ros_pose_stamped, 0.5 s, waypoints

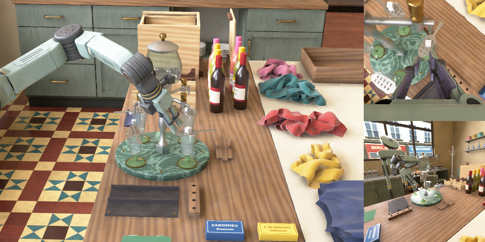R 795 59 182, 38 39 -83, 72 -69 1, 22. Base. Camera 832 -1401 858, 0 91 -42, 100 1 2
pose: {position: {x: 0.7948, y: 0.0594, z: 0.1819}, orientation: {x: -0.880, y: -0.378, z: -0.266, w: 0.110}}
gripper: {position: 0.0218}
base: {forward: 0.0000, left: 0.0000, turn_left: 0.000}

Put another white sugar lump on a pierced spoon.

pose: {position: {x: 0.6683, y: 0.0444, z: 0.1994}, orientation: {x: -0.886, y: -0.409, z: -0.201, w: 0.092}}
gripper: {position: 0.0258}
